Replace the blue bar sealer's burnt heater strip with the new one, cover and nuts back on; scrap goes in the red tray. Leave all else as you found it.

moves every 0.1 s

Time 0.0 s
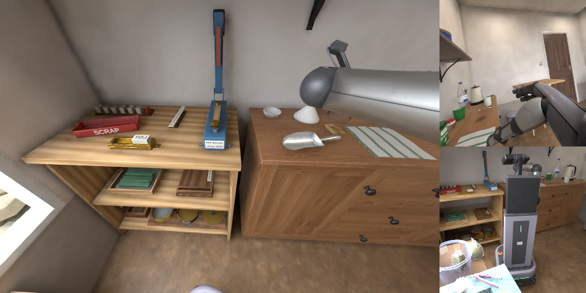C540 R597523326575535556566465434080t513490603i518589604m503590605r489590602e560512244 E519540

R499499500
E509504
E532513
E565526
E598539
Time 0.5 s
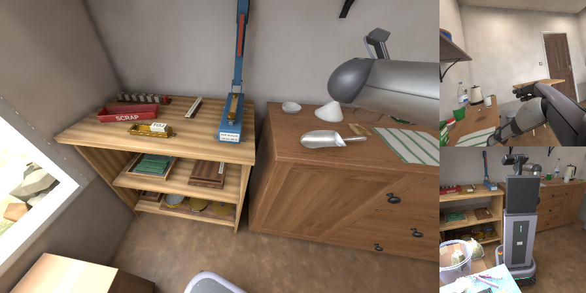C543 R611522311583535543555465424080t513490603i518589604m503590605r489590602e562511235 E528543

E624549
E639555
E640555
E626550
E600540
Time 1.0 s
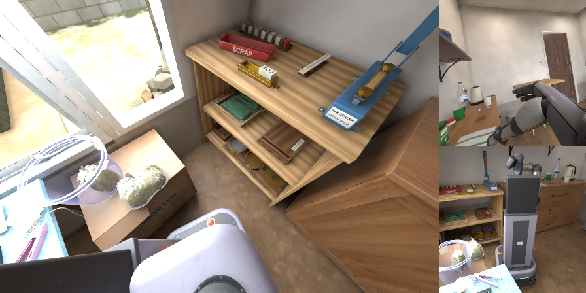C559 R639516225591535480493465407080t513490603i518589604m503590605r489590602e553505199 E568559

E564526
hold
hold
hold
hold
hold
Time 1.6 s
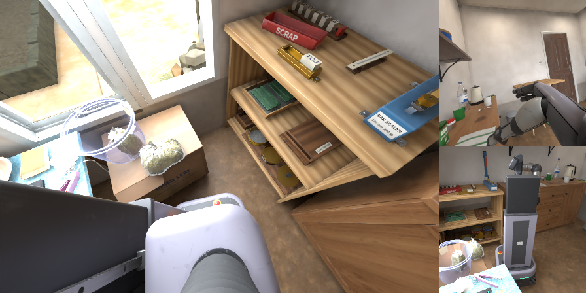C563 R636515204587535465478465409080t513490603i518589604m503590605r489590602e547504192 E577563

hold
E499499
E489497
E467493
E437487
E405481
E377475
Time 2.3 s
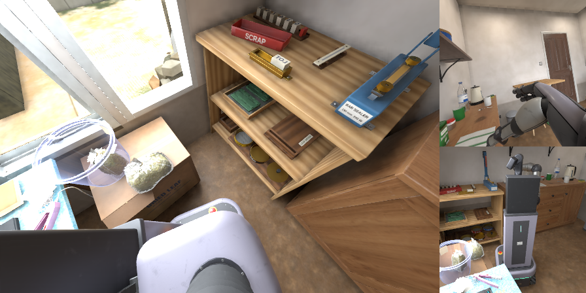C560 R639515232592535484498465407080t513490603i518589604m503590605r489590602e555505202 E565560

E356471
E343468
E340467
E346468
E361472
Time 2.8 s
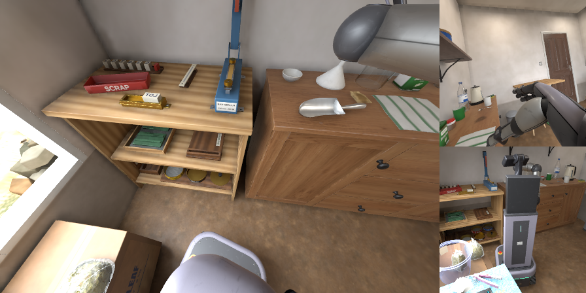C551 R597519329575535556566465433080t513490603i518589604m503590605r489590602e560508247 E519551

E385477
E415483
E450490
hold
hold
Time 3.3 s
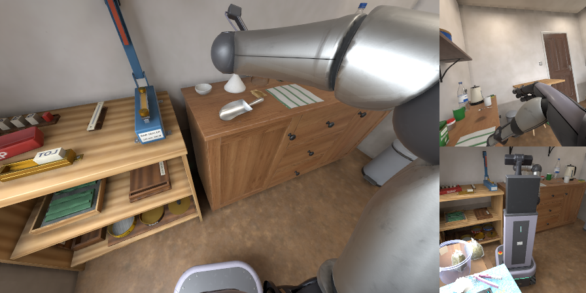C546 R545521359544535582588465468080t513490603i518589604m503590605r489590602e547510269 E494546

hold
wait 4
Rr500499500
Ri501500500m501500500r500483501
Ri502500500r501456489
Rm502500500r502446464
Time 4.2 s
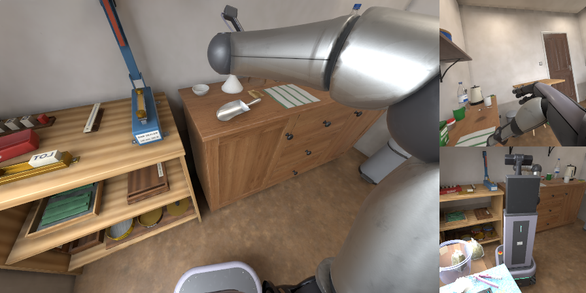C546 R544521359544535583588465469080t513490603i519589604m504590605r490572603e546510269 E493546

Rr502462455
Rr501485464
hold
Rr500500494
hold
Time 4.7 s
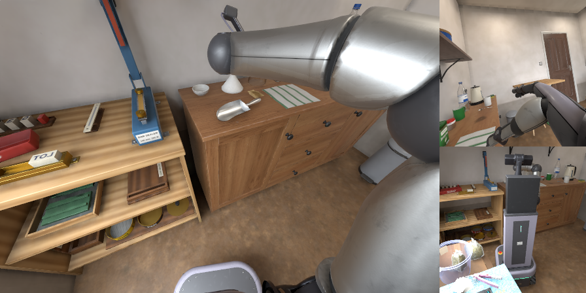C546 R544521359544535583588465469080t513489603i520589604m505590605r491533557e546510269 E493546

R499496499e500496500
R499489499e500490500
R499481499e500482500
R499473499e500476499
R499467499e500473499
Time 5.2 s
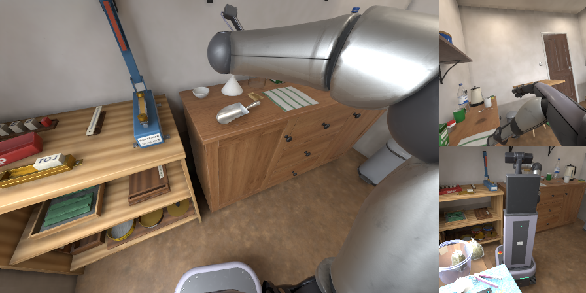C546 R544520359544535583588465469080t513489603i520589604m505590605r491534555e546510269 E493546

R499466499e499472499
R499469500e500472500
R500471500e500472500
R500473500e500472500
R500473499e500472500
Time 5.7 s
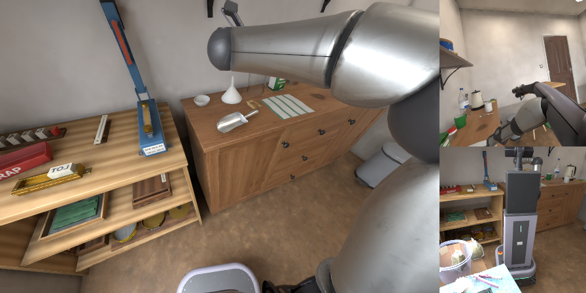C546 R544519359544535583588465469080t513489603i520589604m505590605r491534555e546510269 E493546

R499472499e500472500
R499472499e500472500
R499472499e500472500
R499472499e500472500
R499475499e500473501
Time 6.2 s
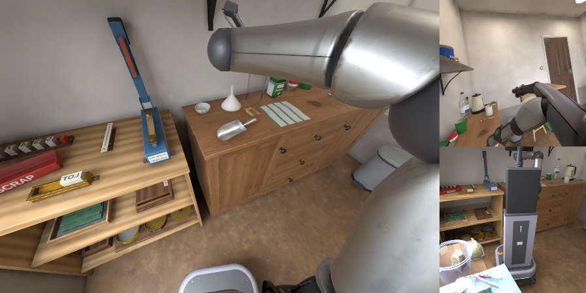C546 R544519359544535583588465469080t513489603i520589604m505590605r491534555e546510269 E493546

R499481500e501476502
hold
hold
hold
R499498499
hold
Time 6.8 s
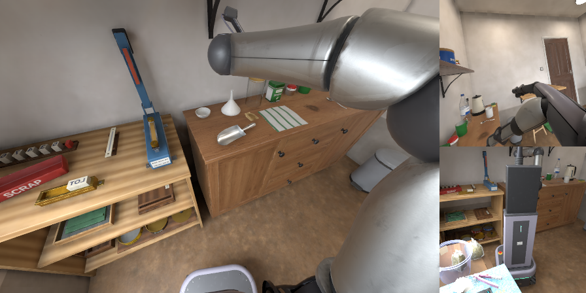C546 R544521359544535583588465469080t513489603i520589604m505590605r491534555e546510270 E493546

hold
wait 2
R498499501501498500500
R497498505502496500500
R495498509504492500500
R492497513505488499500
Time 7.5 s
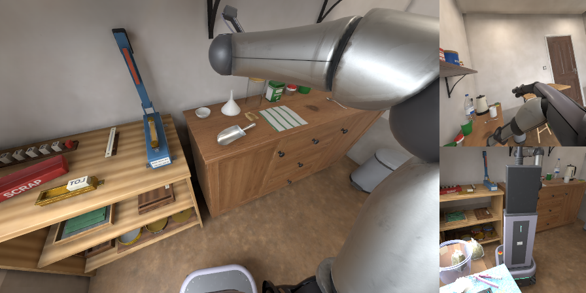C546 R543520361539533586590465472080t513489603i520589604m505590605r491534555e547510270 E493546

R488497516506484499500
R483496519507480499500
R478497521508476500500e510500497
R473498522508472500500e511500497
R466499521507468501500e513501496
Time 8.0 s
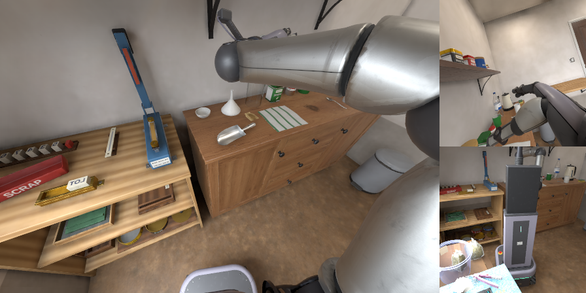C546 R534519370511523597594466498080t513489603i520589604m505590605r491534555e551510269 E493546

R460501518506464501500e516502496
R452504513505460501500e518503496
R446509506502457501500e520503496
R439515497499454501500e521504496
R435521486496452500500e522504495
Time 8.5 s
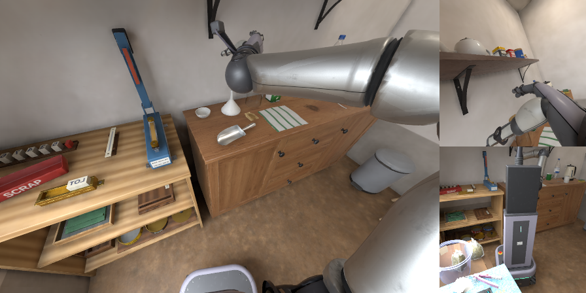C546 R512522374456519588581467548080t513489603i520589604m505590605r491534555e557511268 E493546

R432528474492450499500e523505495
R433536461488448498500e523506495
R437543447483448496500e524507495
R442545436480449494500e522507494
R450543428476451491500e518506494
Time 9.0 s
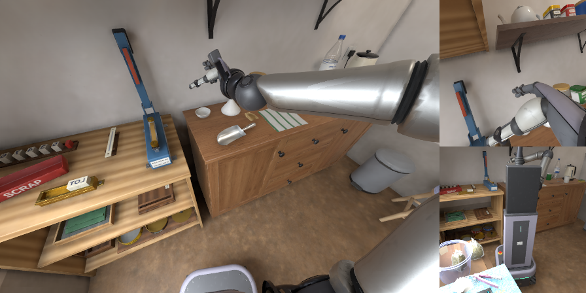C546 R485538354412534533528480594080t513489603i520589604m505590605r491534555e566513266 E493546

R458544425472456489500e510503495
R465548426468465486500e500498496
R474555431464476481500e491494497
R486560438463488475500e485492498
R500562447465498469500e483492498
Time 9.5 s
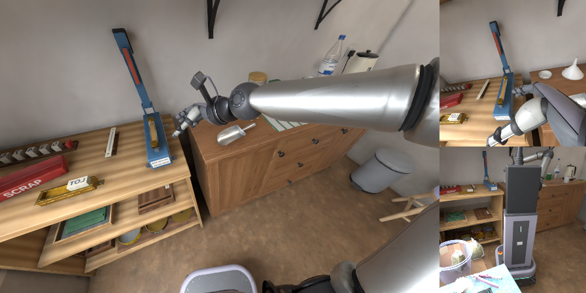C546 R473560324420554476489526596080t513489603i520589604m505590605r491534555e566513264 E493546

R515561457469507465500e482492498
R527556468475515462500e482492498
R537550478482521461500e482493498
R544540488490526460500e482493497
R548530497498530462500e482494497
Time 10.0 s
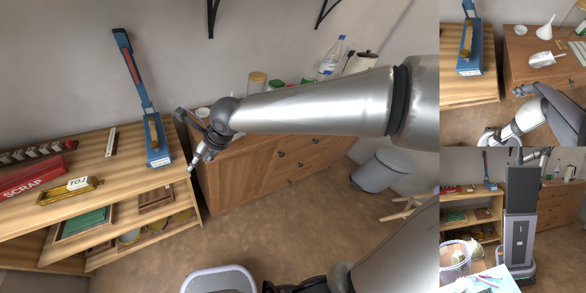C546 R487582313449581471532549581080t513489603i520589604m505590605r491534555e559509263 E493546

R549518504507532464500e483494497
R548508510514532467500e484494497
R545498514520530471500e485495497
R540489517524528475500e485496497
R534482518527525479500e486496497
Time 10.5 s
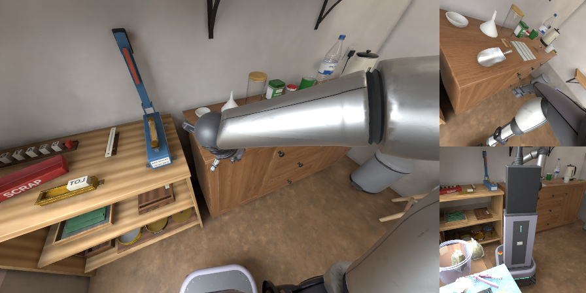C546 R507584319483598507577509563080t513489603i520589604m505590605r491534555e553507262 E493546

R528478517528522483500e487497498
R523475515528518486500e489497498
R518476512527515489500e490498498
R513482509523511492500e491498499
R510488506519509495500e491499500
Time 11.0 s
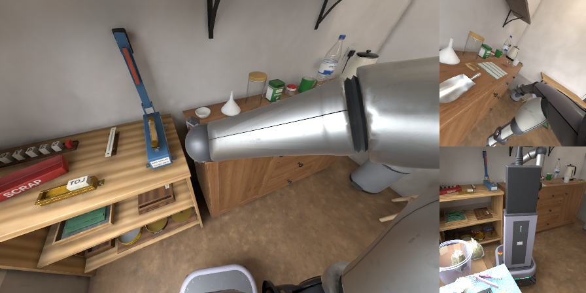C546 R516575325505590543588475540080t513489603i520589604m505590605r491534555e549506261 E493546

R507493504514506497500e493499501
R505496502510504498500e495499501
R502498501506502498500e496500501
hold
R500499500
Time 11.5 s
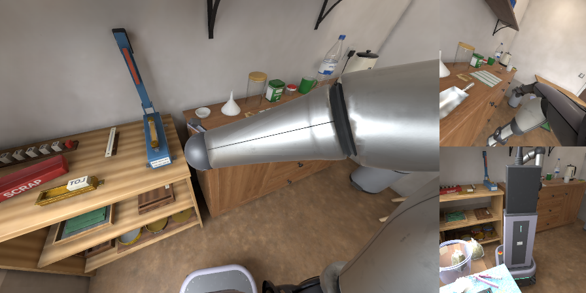C546 R518574327510584553589469533080t513489603i520589604m505590605r491534555e547506261 E493546

hold
hold
hold
hold
R498499499
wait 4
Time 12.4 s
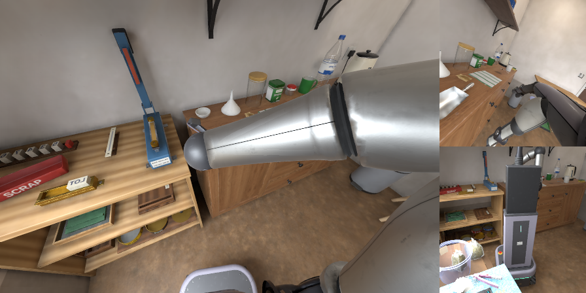C546 R518574326510584553589469533080t513489603i520589604m505590605r491534555e547506261 E493546

B501500503
B505501512
B510503526
B516505540
R498501502500500500500 B521506552
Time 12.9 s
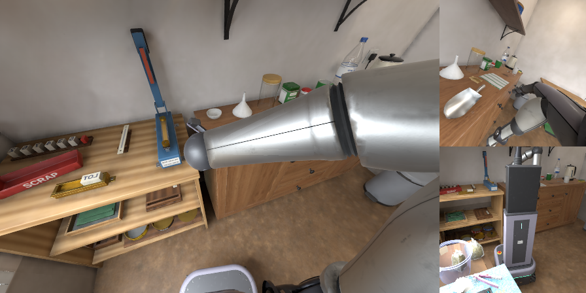C546 R518573327510584553589469533080t513489603i520589604m505590605r491534555e548506259 E493546

B525507561
B527508569
B529509574
B530509576
B529509575
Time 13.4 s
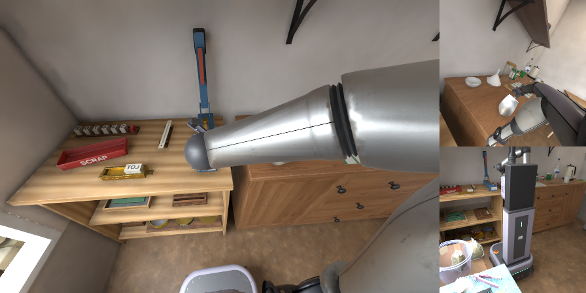C546 R518574326510584553589469533080t513489603i520589604m505590605r491534555e548506258 E493546

R499499500 B528508572
B526508567
B523507558
B519506548
B514504536
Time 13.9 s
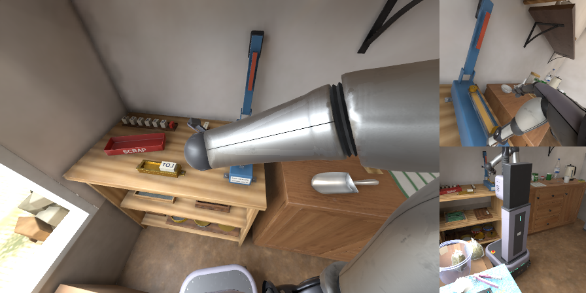C546 R518574326510584553589469533080t513489603i520589604m505590605r491534555e548506259 E493546

B508502522
hold
hold
hold
hold
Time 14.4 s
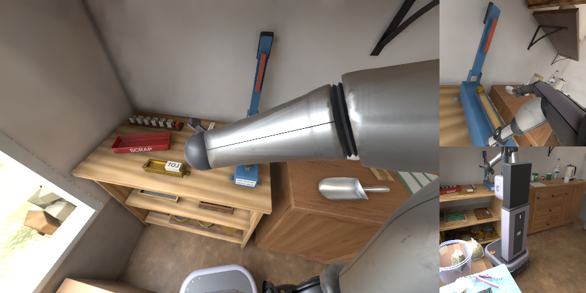C546 R518573327510584553589469533080t513489603i520589604m505590605r491534555e547506261 E493546

hold
R500501500498502501500t500505501i500492501m500495500e503502505
R501502499496504502500t500512501i500485501m500488500e506505510
R503505500492508504500t500511501m500488500e510508517
R504508500489511505500t500513500i500489500m500488500e509510519
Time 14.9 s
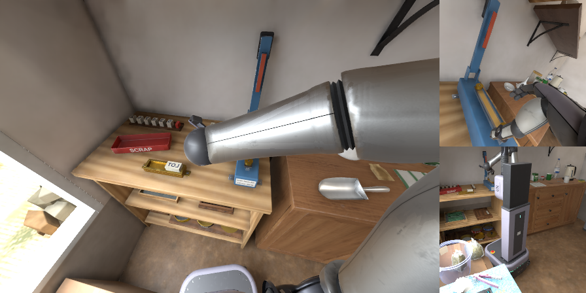C546 R519575326510587548592473530064t513500605i520575605m505579605r491534555e548507264 E493546

R505510500486514506500t500512500i500490500m500488500e507510519
R506511500485515507500t500511500i500495500m500489500e505510518
R507511500484516508500t500506500i500495500m500495500e504509517
R507511500484516508500t499500500i501500500e501507514
R507512500483516508500t500506499i500495499m500497499e500507513
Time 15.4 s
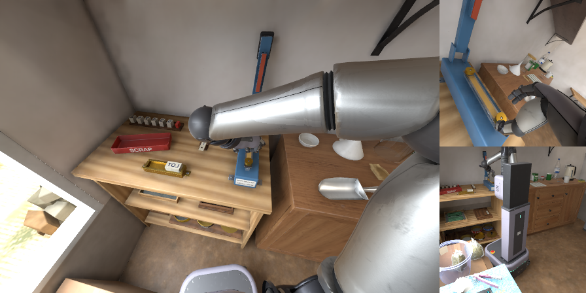C546 R522580326509596526598488513045t512511605i520567605m505568605r491534555e550511271 E493546

R507512500484516507500t500502500i500498500m500498500e500509515
R507512499484516507500t501509499i499495499m500495499r500500499
R507513499485516507500t500501500i500500501m500498500r501500500
R506516499487513506500t500506500i500497500m500497500
R504519500490510505500t500498500i500501500m500501500r500500501
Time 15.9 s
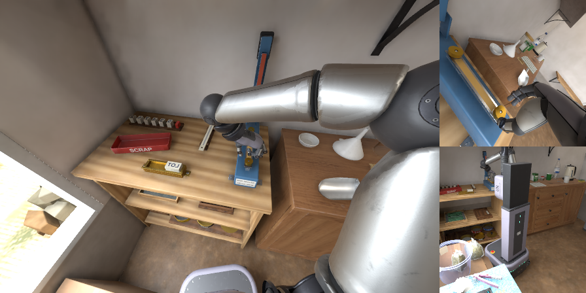C546 R524586325502600504600498493033t513517604i520563605m505564605r492534555e551515277 E493546

R503521500493506503500t500504500i500497500m500498500r499500500
R501520500t500498500i501500500m500499500
R500516499i501500500
R499511499500501500500i500501500
hold
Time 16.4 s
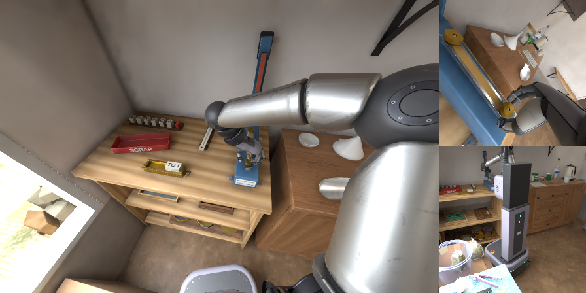C546 R525592325500600500599500489034t513516604i520563605m505563605r491534555e551518281 E493546

hold
hold
Rt500504500i500496500m500497500
Ri500495500m500496500
Rt500504500i500495500m500496500
Rt500504500i500495500m500496500
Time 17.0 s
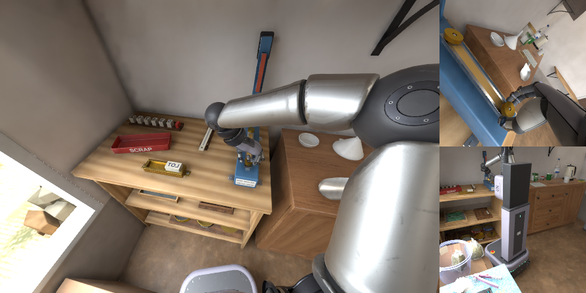C546 R525593325500600500599500489027t513520604i520559605m505560605r491534555e550518281 E493546

Ri500499500m500501500
Rt500503500
Rt500501500i500498500m500499500
Rt501509498i499493499m500494499r501500499
Rt501511497i499492498m500492498r501500497
hold
Rt501512497i499492498m500493498
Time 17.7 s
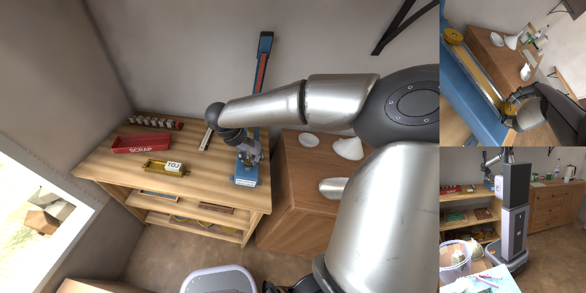C546 R525593325500600500599500489021t513523604i520557605m505558605r492534553e550518281 E493546

Rt501515495i499491497m500492497r500500498
Rt501516495m500491497r500500498
Rt501518494i498489497m499489497r500500498
Rt501518494m499489496r500500498
R499499499500495500500t501521493i498488497m499488496r500500498e505501500
R499499499500486500500t502524491i498486496m500487495r500501498e509500497
R499499499500471500500t502527489i498485495m500485494
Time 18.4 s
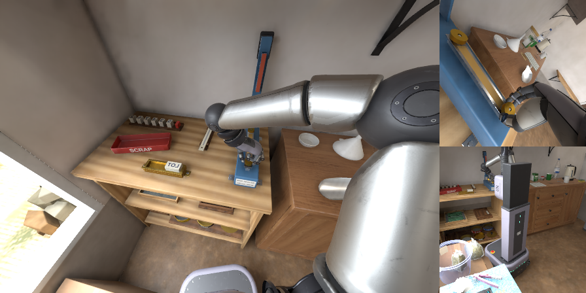C546 R525593325500600500600500497019t514524604i520556605m504557605r492534549e552518281 E493546

R499499499500454500500e525496485
R499499499500441500500t501525489m500486494r499501499
R499499499500434500500t500524490i498487496m500487495e547502478
R500499499500432500500t500522491i499488496m500488495
R499500499500431500500t500521492i499490497m500489496r500501499e564521477
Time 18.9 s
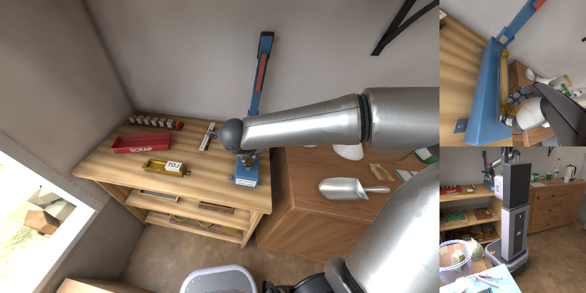C546 R525593325500600499569501572019t514523604i520554605m504556605r491535548e566518273 E493546

R499500499501431500500t500520493m500490496e572539481
R499500500501431500500t500519494i499492498m501491497e575556484
R500499500501431500500e571567484
R500500500501431500500t499518494
R500500501501432500500t500517494i498494498m500492497
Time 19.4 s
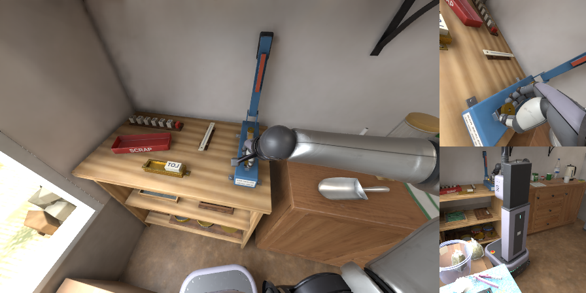C546 R524593324500600499479501598020t513523604i521554605m506557605r491536547e593538266 E493546

R499500501501432500500t500516495m499493497
R499500502501433500500e515534498
R500500502500434501500t500519494i499493498m500492497
R499500502500438501500t500512497i500496499m500495499
R499499502500448501500t499502500i500499500m500499500
